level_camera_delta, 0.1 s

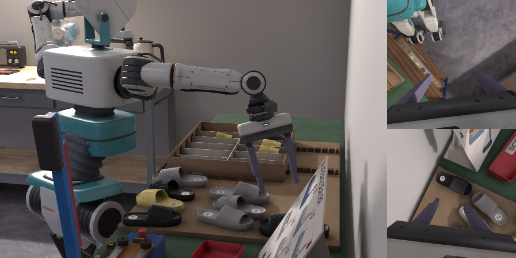R 207 506 1378, 23 95 -19, -97 22 -10, 78. L -314 376 2386, 0 100 0, -75 0 66, 128. Base. Camera 626, 0 26 97, 100 1 0

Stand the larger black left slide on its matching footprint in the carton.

R494510454498523499500 L500500500 B500500500
